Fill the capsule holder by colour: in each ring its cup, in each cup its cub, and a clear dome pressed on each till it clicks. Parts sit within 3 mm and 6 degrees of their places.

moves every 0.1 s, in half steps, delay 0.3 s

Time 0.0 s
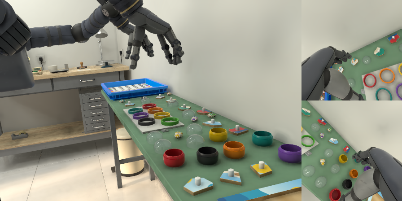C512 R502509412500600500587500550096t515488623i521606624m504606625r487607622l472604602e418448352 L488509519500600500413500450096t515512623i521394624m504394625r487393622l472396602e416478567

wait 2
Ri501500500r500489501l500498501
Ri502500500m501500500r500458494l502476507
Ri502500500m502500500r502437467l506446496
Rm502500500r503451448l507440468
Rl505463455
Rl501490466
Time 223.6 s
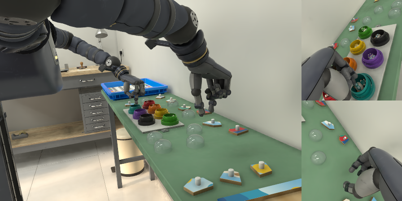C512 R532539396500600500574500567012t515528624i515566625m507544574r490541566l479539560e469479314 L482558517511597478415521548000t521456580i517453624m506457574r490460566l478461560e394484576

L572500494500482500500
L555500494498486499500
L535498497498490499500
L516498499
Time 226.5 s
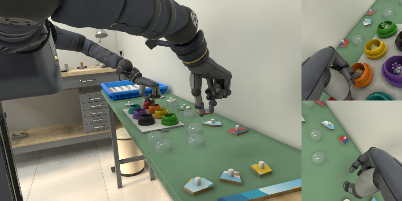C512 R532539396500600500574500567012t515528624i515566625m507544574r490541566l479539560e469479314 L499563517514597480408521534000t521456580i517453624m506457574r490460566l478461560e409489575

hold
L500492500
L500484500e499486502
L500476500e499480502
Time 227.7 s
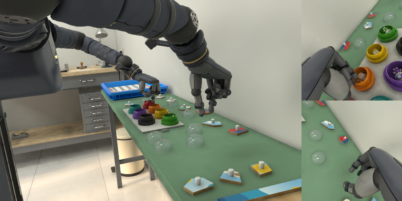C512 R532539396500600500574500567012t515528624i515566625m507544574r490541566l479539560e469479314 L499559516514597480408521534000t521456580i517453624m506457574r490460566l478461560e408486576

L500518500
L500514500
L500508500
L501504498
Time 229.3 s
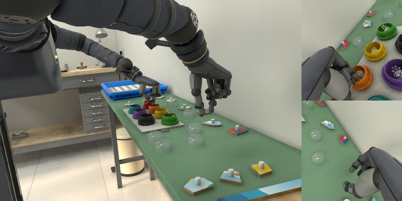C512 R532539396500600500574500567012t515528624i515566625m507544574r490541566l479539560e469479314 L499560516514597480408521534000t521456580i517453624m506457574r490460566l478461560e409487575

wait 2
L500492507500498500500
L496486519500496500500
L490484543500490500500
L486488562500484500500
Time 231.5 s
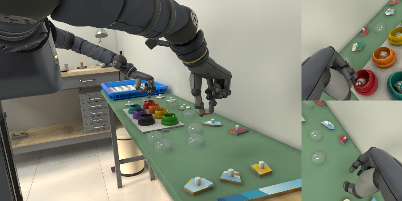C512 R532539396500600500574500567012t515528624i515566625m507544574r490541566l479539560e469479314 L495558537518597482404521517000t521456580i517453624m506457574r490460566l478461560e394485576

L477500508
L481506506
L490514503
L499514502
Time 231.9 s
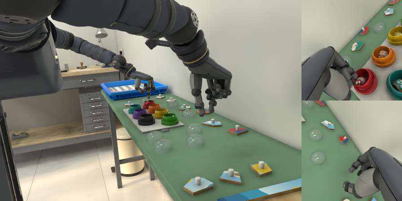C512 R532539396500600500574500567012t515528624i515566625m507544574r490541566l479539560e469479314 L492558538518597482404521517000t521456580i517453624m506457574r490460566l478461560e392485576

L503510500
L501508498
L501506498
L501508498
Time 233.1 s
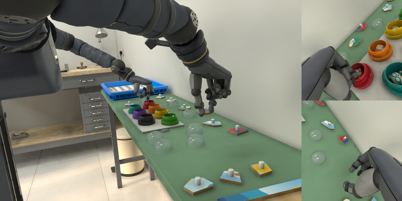C512 R532539396500600500574500567012t515528624i515566625m507544574r490541566l479539560e469479314 L492563538518597483404521517000t521456580i518452624m506457574r490460566l478461560e394487576

hold
L500492500
L500484500i500498501
L498476499i500498501
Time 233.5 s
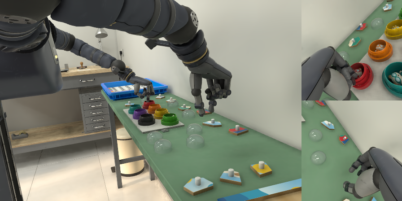C512 R532539396500600500574500567012t515528624i515566625m507544574r490541566l479539560e469479314 L492564537518597482404521517000t521456580i517454624m506457574r490460566l478461560e394487576

L500472500
L500480500
hold
hold
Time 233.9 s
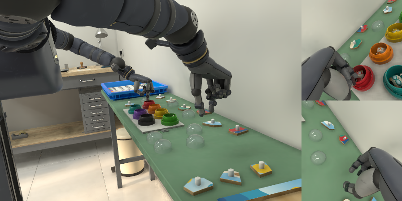C512 R532539396500600500574500567012t515528624i515566625m507544574r490541566l479539560e469479314 L492559537518597482404521517000t521456580i518452625m506457574r490460566l478461560e392486576

hold
L512508504
L520516507e529500502
L516522505e527500501
L509518502e514500501
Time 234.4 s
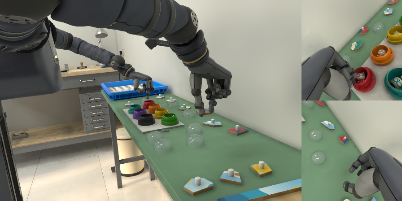C512 R532539396500600500574500567012t515528624i515566625m507544574r490541566l479539560e469479314 L492558537518597482404521517000t521456580i518452624m506457574r490460566l478461560e393486576

L500514503
L499508502
L500504497
L501502496
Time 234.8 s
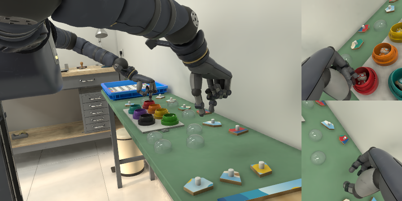C512 R532539396500600500574500567012t515528624i515566625m507544574r490541566l479539560e469479314 L495562538518597482404521517000t521456580i518452624m506457574r490460566l478461560e397486576

L501500496
hold
L498500496
L499500494
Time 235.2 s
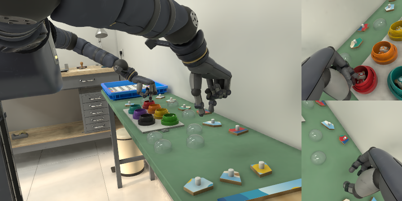C512 R532539396500600500574500567012t515528624i515566625m507544574r490541566l479539560e469479314 L495563538518597482404521517000t521456580i518453624m506457574r490460566l478461560e397486576

hold
hold
L500494500
L500488503
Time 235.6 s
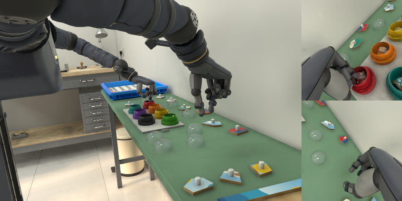C512 R532539396500600500574500567012t515528624i515566625m507544574r490541566l479539560e469479314 L495563537518597482404521517000t521456580i518453624m506457574r490460566l478461560e397486576

L500478503
L500472500
L500480500
hold
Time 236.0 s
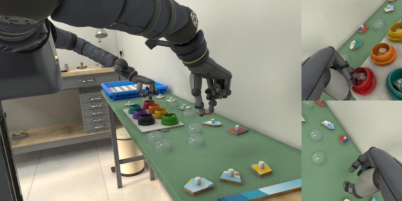C512 R532539396500600500574500567012t515528624i515566625m507544574r490541566l479539560e469479314 L495562537518597482404521517000t521456580i518453624m506457574r490460566l478461560e396485576

hold
L500500500
L500498497
L498494489500502500500
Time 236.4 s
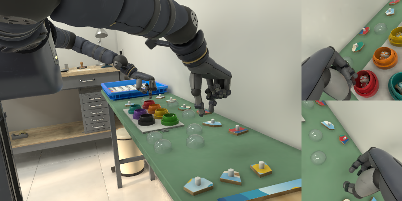C512 R532539396500600500574500567012t515528624i515566625m507544574r490541566l479539560e469479314 L495558537518597482404521517000t521456580i518453624m506457574r490460566l478461560e395485576

L500490477500504500500
L500486450500512500500
L498488423500520500500
L498494403500524500500
L500498394500526500500
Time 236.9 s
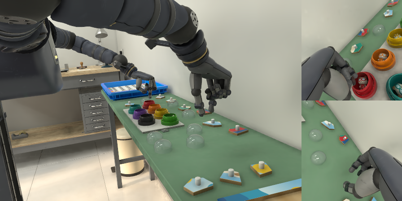C512 R532539396500600500574500567012t515528624i515566625m507544574r490541566l479539560e469479314 L495557534517597482404521520000t521456580i518453624m506457574r490460566l478461560e397485576

L499500392500526500500e562508494
L498500393500526500500e567508491
L498500393500528500500e574510486
L498500393500528500500e576510482
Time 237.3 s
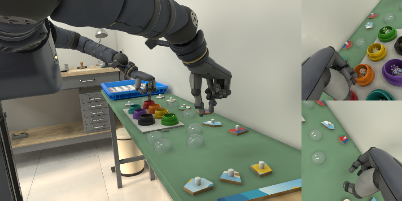C512 R532539396500600500574500567012t515528624i515566625m507544574r490541566l479539560e469479314 L495555513514597480409521537000t521456580i518453624m506457574r490460566l478461560e407486576

L499504399500526500500
L498508406500522500500
L499512432500516500500
L499512459498510499500
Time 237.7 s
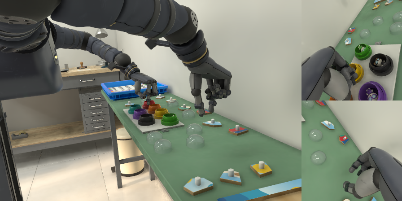C512 R532539396500600500574500567012t515528624i515566625m507544574r490541566l479539560e469479314 L494556490509597478419520554000t521456580i518453624m506457574r490460566l478461560e424489572

L499508482
hold
L500498500500500500500
hold
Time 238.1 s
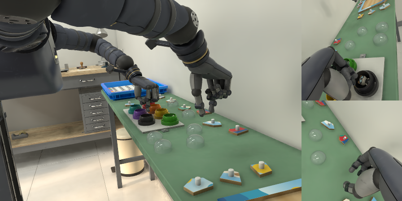C512 R532539396500600500574500567012t515528624i515566625m507544574r490541566l479539560e469479314 L494558477507597477425521563000t521456580i518453624m506457574r490460566l478461560e431493568

hold
L496510492
L494518485
L494522488499502502500
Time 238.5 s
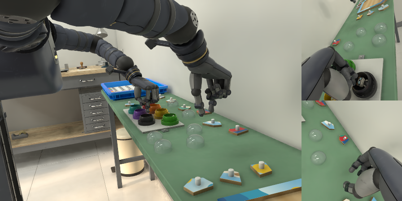C512 R532539396500600500574500567012t515528624i515566625m507544574r490541566l479539560e469479314 L494558476507597477425521563000t521456580i518453624m506457574r490460566l478461560e431493568

L498520496
L498514499500500500500
L500508500
L500504503
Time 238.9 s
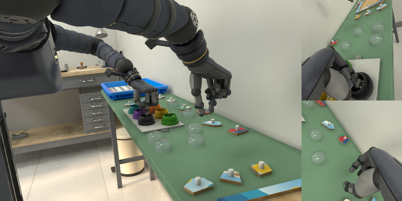C512 R532539396500600500574500567012t515528624i515566625m507544574r490541566l479539560e469479314 L493562474506597476425520563000t521456580i518453624m506457574r490460566l478461560e433496567

L501502506
L501500506
hold
L500500503
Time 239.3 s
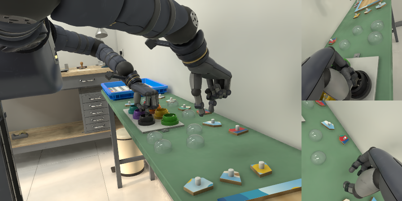C512 R532539396500600500574500567012t515528624i515566625m507544574r490541566l479539560e469479314 L493563474507597476425521563000t521456580i518453624m506457574r490460566l478461560e432497567

hold
L500494500
L498488499
L498478499
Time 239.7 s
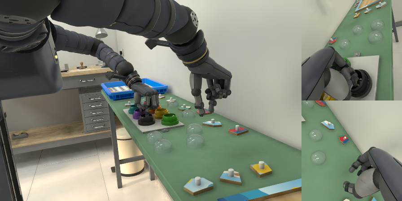C512 R532539396500600500574500567012t515528624i515566625m507544574r490541566l479539560e469479314 L493563475507597476425521563000t521456580i518453624m506457574r490460566l478461560e432497567

L500472500
L500480500
hold
hold
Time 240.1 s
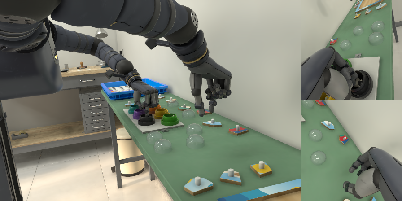C512 R532539396500600500574500567012t515528624i515566625m507544574r490541566l479539560e469479314 L493560475507597476425521563000t521456580i518453624m506457574r490460566l478461560e432494568

L500500500
L501500498
L508498499500498500500
L520496497500496500500
L540496490500490500500e528504486
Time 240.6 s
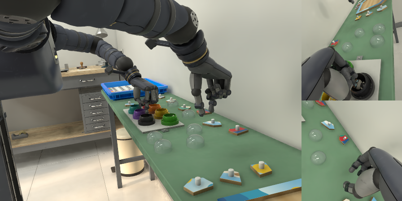C512 R532539396500600500574500567012t515528624i515566625m507544574r490541566l479539560e469479314 L493558475507597476425521563000t521456580i518453624m506457574r490460566l478461560e432494568

L561498486500484500500
L574500486500482500500
L572500484500482500500
L555500487501486498500
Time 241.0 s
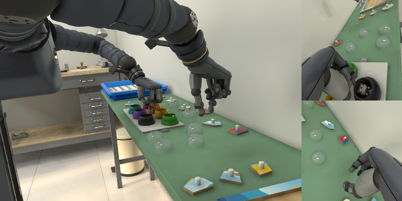C512 R532539396500600500574500567012t515528624i515566625m507544574r490541566l479539560e469479314 L501558473508597477421520558000t521456580i518453624m506457574r490460566l478461560e437495565

L536500492501492498500
L517498498
L504498501498498499500
hold
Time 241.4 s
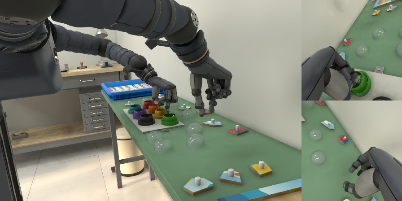C512 R532539396500600500574500567012t515528624i515566625m507544574r490541566l479539560e469479314 L513558470510597478416520550000t521456580i518453624m506457574r490460566l478461560e445498559

hold
L507504500
L512508501
L509512502
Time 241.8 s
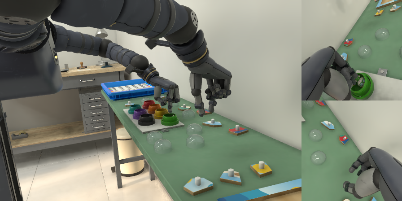C512 R532539396500600500574500567012t515528624i515566625m507544574r490541566l479539560e469479314 L514558470511597477415521549000t521456580i518453624m506457574r490460566l478461560e445499559

L503514500
L500512500
L500508500
L500504503
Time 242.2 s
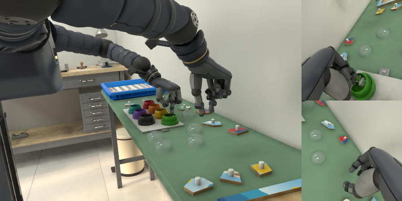C512 R532539396500600500574500567012t515528624i515566625m507544574r490541566l479539560e469479314 L516560471511597477415521549000t521456580i518453624m506457574r490460566l478461560e446500558

L499504504
L498504506
L499504504
L498506503
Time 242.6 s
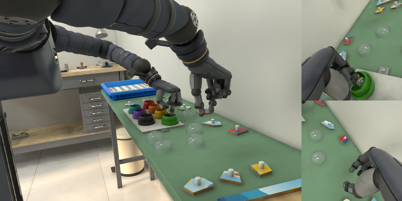C512 R532539396500600500574500567012t515528624i515566625m507544574r490541566l479539560e469479314 L516562471511597477415521549000t521456580i518453624m506457574r490460566l478461560e445500558

L498508503
L499510504
L499508504
L498502503
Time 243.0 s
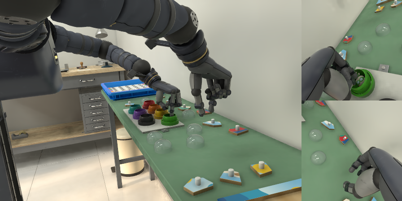C512 R532539396500600500574500567012t515528624i515566625m507544574r490541566l479539560e469479314 L515563472511597477415521549000t521456580i518453624m506457574r490460566l478461560e445501558

L499492502
L500484500
L502482501502500501500e506478502
L502478507508500506500
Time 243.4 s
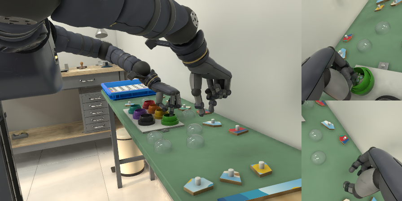C512 R532539396500600500574500567012t515528624i515566625m507544574r490541566l479539560e469479314 L515563472511597477415521549000t521456580i518453624m506457574r490460566l478461560e444501559

L506474509513500510500
L508476513516500515500
L509480514518500516500
L508482513515500514500
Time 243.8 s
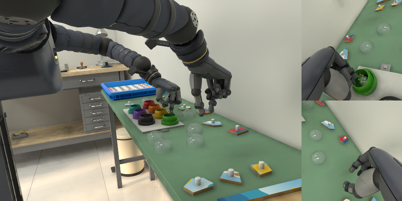C512 R532539396500600500574500567012t515528624i515566625m507544574r490541566l479539560e469479314 L516559474507598482415515550000t521456580i518453624m506457574r490460566l478461560e447494558

L506488509512500511500
L502492507
hold
hold
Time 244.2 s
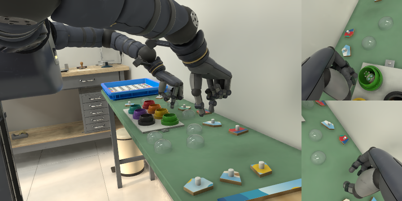C512 R532539396500600500574500567012t515528624i515566625m507544574r490541566l479539560e469479314 L517555477497600493414501550000t521456580i518453624m506457574r490460566l478461560e452486556

hold
L494510488493500492500
L487522475485500486500
L481528468479500482500
L481528468479500482500
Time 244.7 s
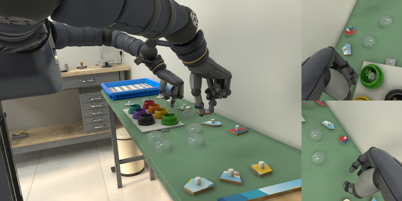C512 R532539396500600500574500567012t515528624i515566625m507544574r490541566l479539560e469479314 L517555477497600493414501550000t521456580i518453624m506457574r490460566l478461560e451487556

L487526478485500486500
L494522491492500494500
L500516497
L500510500
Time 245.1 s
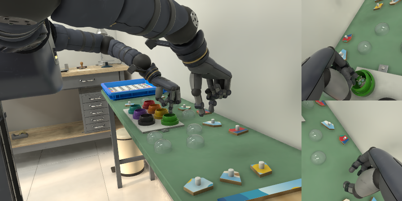C512 R532539396500600500574500567012t515528624i515566625m507544574r490541566l479539560e469479314 L514561470509597480415518549000t521456580i518453624m506457574r490460566l478461560e446499558

hold
L498502503
L498500503
L498500503
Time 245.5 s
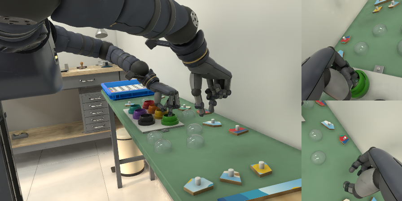C512 R532539396500600500574500567012t515528624i515566625m507544574r490541566l479539560e469479314 L514564469511597478415521549000t521456580i518453624m506457574r490460566l478461560e445502558

hold
L499498502
L500494500e506488499
L501490498
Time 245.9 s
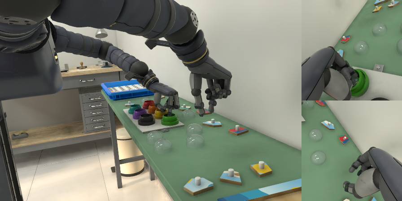C512 R532539396500600500574500567012t515528624i515566625m507544574r490541566l479539560e469479314 L513564470511597478415521549000t521456580i518453624m506457574r490460566l478461560e445502558

L500478497
L498468499
L500476500
hold
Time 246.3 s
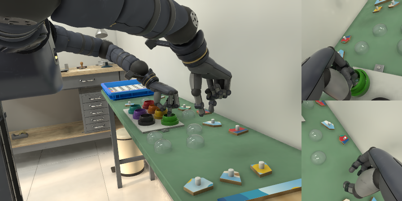C512 R532539396500600500574500567012t515528624i515566625m507544574r490541566l479539560e469479314 L513562470511597478415521549000t521456580i518453624m506457574r490460566l478461560e446499558

L500500500
hold
hold
L498496496
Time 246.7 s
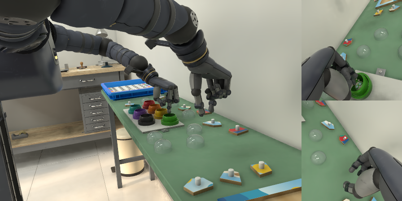C512 R532539396500600500574500567012t515528624i515566625m507544574r490541566l479539560e469479314 L513558470511597478415521549000t521456580i518453624m506457574r490460566l478461560e446497559

L494488488503498500500
L489478472506496502500
L484472458508494506500
L481468448509492504500
L480468447509492504500
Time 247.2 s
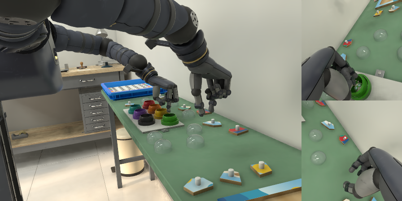C512 R532539396500600500574500567012t515528624i515566625m507544574r490541566l479539560e469479314 L512556467510597480414519548000t521456580i518453624m506457574r490460566l478461560e447497557

L486476459508494503500
L491484476505496504500
L496494489
L498498496
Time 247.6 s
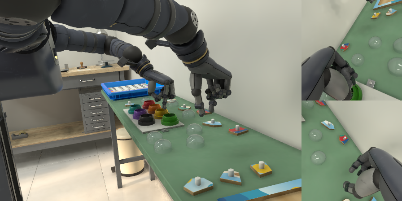C512 R532539396500600500574500567012t515528624i515566625m507544574r490541566l479539560e469479314 L508550457508599486411513544000t521456580i518453624m506457574r490460566l478461560e455496551

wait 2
Lt500500502i499496501m500500501
Lt499502518i499482504m500499512
Lt497519538i500464504m499486534
Lt495542540i502451500m499463546l501500500
